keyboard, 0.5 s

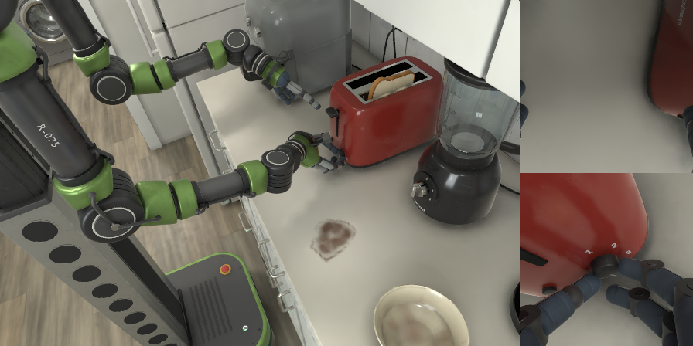R 82 687 685, 69 64 35, 11 38 -92, 8, tips 0 -13 145, 12 17 147, -12 6 143. L 11 634 867, 55 84 -2, 49 -34 -80, 126, tips 0 75 145, 12 -74 147, -12 -74 147. Camera 1623, -13 72 68, 99 17 0

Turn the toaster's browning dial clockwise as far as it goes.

R> r3 s1 i19 q2 j11 x8 index 0 2 1
